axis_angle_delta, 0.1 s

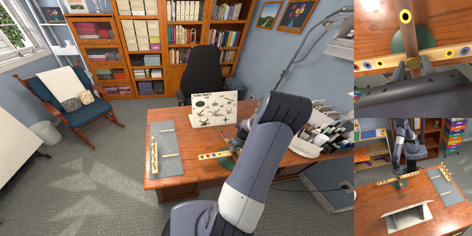R 452 -233 874, 0 0 -100, 28 -96 0, 46. Base. Camera 25 151 1544, 74 -1 -67, -2 -100 0

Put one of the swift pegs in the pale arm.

position: -0.1 0.2 1.7; rotation: 0.72 0.09 0.69 0.4
base: 0.0 0.0 0.0
